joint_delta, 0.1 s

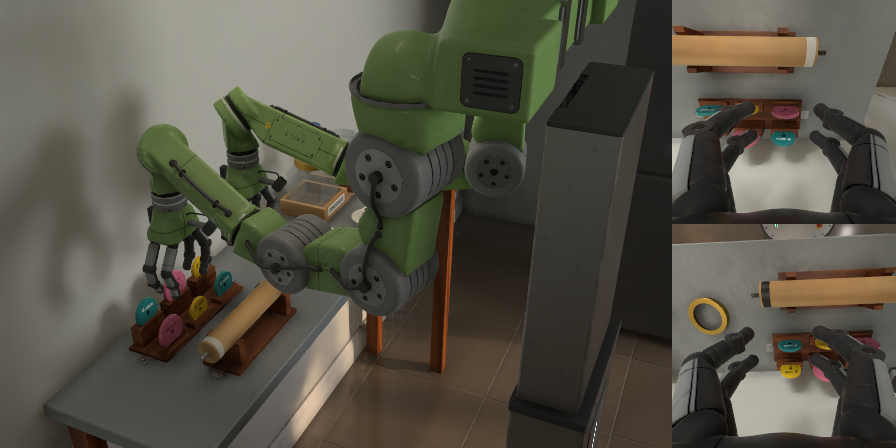R joints -13 -2 70 44 121 147 44, 531 -93 174, 0 0 -100, 0 100 0, 64, tips 18 -41 147, 18 40 146, -18 40 146, -18 -40 146. L joints -12 7 57 49 118 151 40, 557 97 175, 0 0 -100, 0 100 0, 65, tips 18 40 147, 18 -40 146, -18 -40 146, -18 40 146. Torso joints 806. Base. Camera -247 1012 955, 41 -77 -50, -89 -46 -2

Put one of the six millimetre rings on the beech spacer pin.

R500506493500503496503501t500500500i500500500m500500500r500500500 L501506494499502497502501t500500500i500500499m500500500r500500500
